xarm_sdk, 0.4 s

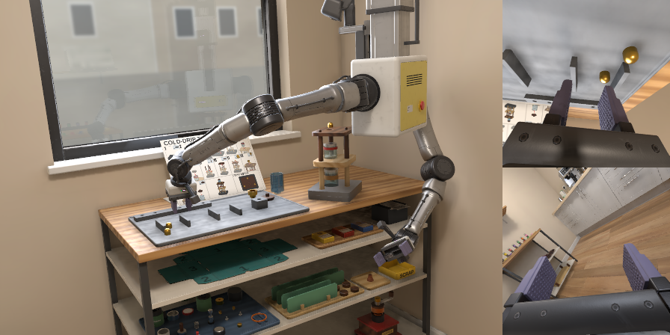R -98 238 682, -7 100 5, 85 8 -52, 94. L 481 650 892, 32 -19 -93, 48 88 -1, 39. Base. Camera -706 1717 1344, 62 -76 -21, -78 -62 -6
right.set_servo_cartesian([-97.5, 237.8, 681.6, -84.7, -58.4, -0.6])
right.set_gripper_position(850)
left.set_servo_cartesian([481.1, 649.5, 891.7, -179.4, 21.8, 151.4])
left.set_gripper_position(353)
base.move(0.0, 0.0, 0.0)

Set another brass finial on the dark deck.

left.set_servo_cartesian([484.4, 706.4, 869.2, -179.4, 23.6, 156.5])
